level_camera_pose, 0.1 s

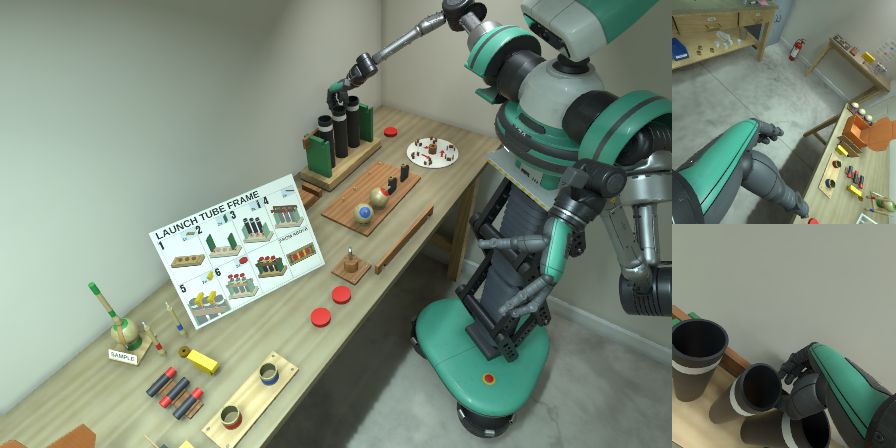R -47 852 1476, -6 100 2, -84 -6 53, 21, tips 15 28 125, 21 65 126, 4 65 126, -13 65 122, -28 64 109. L 232 605 475, -83 54 10, -16 -42 89, 96, tips 15 12 123, 21 -106 124, 4 -106 125, -13 -107 122, -28 -104 102. Base. Camera 1057, -5 70 71, 100 6 0
R488713619494600502416494553021t500500500i500500500m500500500r500500500l500500500 L558651369417554510484458589096t500500500i500500500m500500500r500500500l500500500 B500500500

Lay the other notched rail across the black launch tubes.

R488706619494600502416494554023t500499500i500501500m500501500r500502500l500504500
